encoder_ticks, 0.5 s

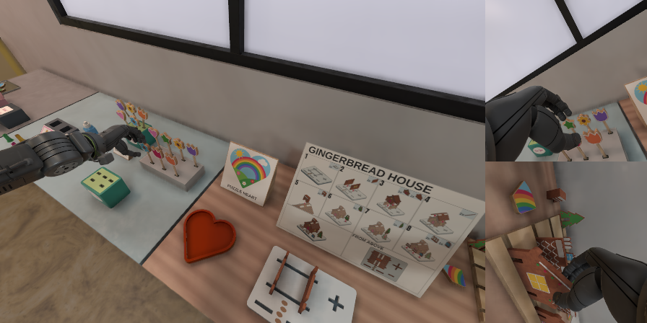R joints 22 99 -83 93 3 -37 84, 250 -705 108, -28 -58 -77, 93 -37 -6, 20, tips 13 22 105, 18 55 105, 3 55 105, -10 55 102, -23 59 92. L joints 77 85 -90 114 46 -22 57, 542 340 302, 38 -25 -89, -92 3 -40, 29, tips 13 -18 104, 18 -60 105, 4 -60 105, -11 -60 102, -23 -62 92. Torso joints 889. Base. Camera 132 6 700, 69 6 -72, 9 -100 0
2295,3177,1104,3109,2080,1624,3001,20,13,22,105,18,55,105,3,55,105,-10,55,102,-23,59,92,2926,3017,1027,3343,2575,1796,2698,29,13,-18,104,18,-60,105,4,-60,105,-11,-60,102,-23,-62,92,889,0,0,2048

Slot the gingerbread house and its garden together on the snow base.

2292,3156,1094,3083,2060,1629,3023,2,13,31,105,18,43,106,3,45,105,-10,44,102,-23,48,92,2926,3017,1027,3343,2574,1796,2699,29,13,-18,104,18,-60,105,4,-60,105,-11,-60,102,-23,-63,92,889,0,0,2048
